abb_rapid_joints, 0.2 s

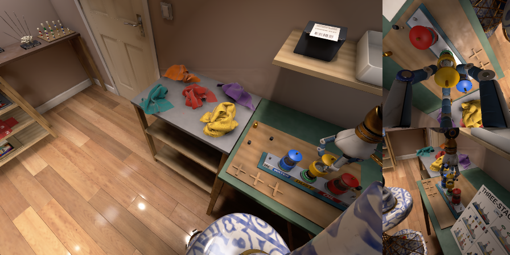R joints -19 14 -33 104 8 64 -127, 469 -63 185, 0 0 -100, -36 93 0, 43, tips 0 -28 146, 27 16 146, -25 15 146. Torso joints 464. Base. Camera 4 192 682, 53 34 -78, 54 -84 0
MoveAbsJ [-19.2,13.9,-32.5,104.0,8.2,64.2,-127.4], vmax, fine, tool0;
g_MoveTo 43.2;
Set_thumb [0.0,-28.3,146.4];
Set_index [26.8,15.5,146.1];
Set_middle [-25.4,15.1,146.2];
Set_torso [463.6];
Set_base [0.0,0.0,0.0];

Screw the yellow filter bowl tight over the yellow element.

MoveAbsJ [-18.4,15.5,-31.8,106.9,9.3,59.9,-128.4], vmax, fine, tool0;
g_MoveTo 28.5;
Set_thumb [0.0,-17.4,142.4];
Set_index [13.8,7.6,141.1];
Set_middle [-12.5,7.0,141.2];
Set_base [0.1,0.0,0.0];
